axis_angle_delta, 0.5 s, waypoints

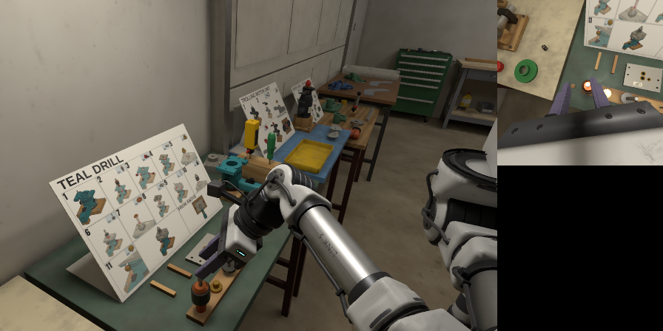R 631 216 165, 55 30 -78, 48 -88 0, 36. Base. Camera 379 543 593, 41 -78 -47, -87 -49 5

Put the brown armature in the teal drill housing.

position: 1.6 -0.6 -3.9; rotation: 0.71 0.03 0.70 0.8
base: 0.0 0.0 0.0
